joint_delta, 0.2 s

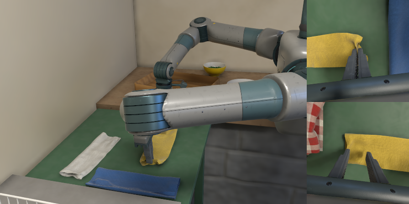R joints 97 32 -113 108 -90 70 -105, 565 -143 42, 0 0 -100, 0 100 0, 44. L joints 94 34 -112 108 -90 58 -107, 564 103 22, 0 -21 -98, 1 98 -21, 3. Torso joints 747. Base. Camera 241 1066 694, 27 -88 -39, -96 -28 -4

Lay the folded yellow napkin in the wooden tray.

R484496495495484490505500 L500500500500500500500497 B500500500
